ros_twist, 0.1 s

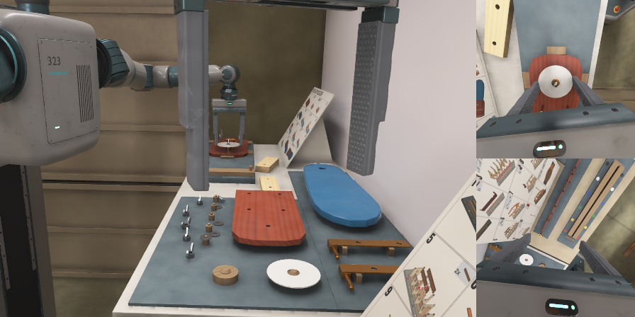R 619 -471 284, 0 0 -100, -86 -50 0, 128. L 328 682 58, 0 0 -100, -95 -32 0, 86. Base. Camera 636 -765 360, -18 95 -24, 98 19 2

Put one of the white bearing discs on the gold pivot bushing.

right_twist: {linear: {x: 0.000, y: 0.000, z: 0.000}, angular: {x: 0.00, y: 0.00, z: 0.00}}
right_gripper: {position: 0.128}
left_twist: {linear: {x: -0.001, y: 0.003, z: -0.002}, angular: {x: 0.00, y: 0.00, z: 0.00}}
left_gripper: {position: 0.076}
cmd_vel: {linear: {x: 0.000, y: 0.000}, angular: {z: 0.00}}
